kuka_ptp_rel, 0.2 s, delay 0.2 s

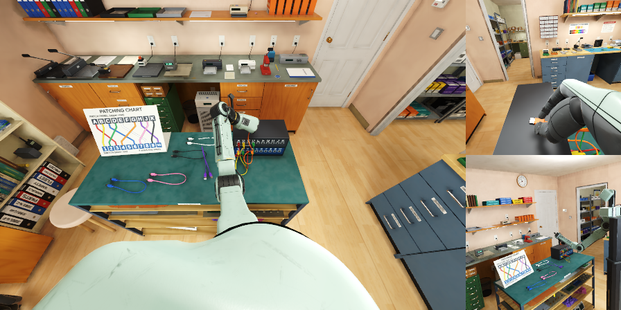R joints -38 41 75 -49 -99 116, 742 285 1077, 60 11 -79, 16 -99 -2, 2, tips 20 40 149, 22 68 150, 8 54 76, -13 51 68. Torso joints 703. Base. Head 30 52. Camera 96 38 1676, 53 31 -79, 50 -87 0

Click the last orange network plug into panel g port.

PTP_REL {A1 2.79, A2 -5.90, A3 11.04, A4 2.89, A5 0.06, A6 -7.09}
GRIP(0.0)
SET_thumb({thumb_x 0.1, thumb_y 0.9, thumb_z -0.5})
